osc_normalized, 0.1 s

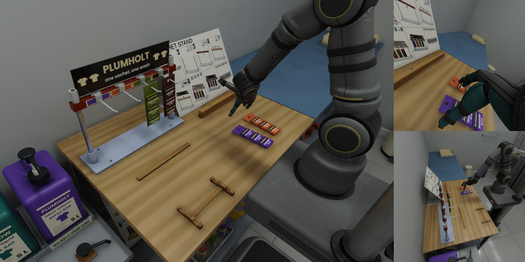R 414 -137 122, 32 -1 -95, -5 -100 -1, 81, tips 13 -8 104, 18 86 105, 3 86 105. Base. Camera 35 549 628, 50 -60 -63, -74 -67 4

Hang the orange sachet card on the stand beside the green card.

[-0.058, -0.128, -0.052, 0.005, 0.087, -0.006, -1.00, 0.000, 0.000, 0.000, 0.000, 0.000, 0.000, 0.000, 0.000, 0.000, 0.000, 0.000, 0.000]
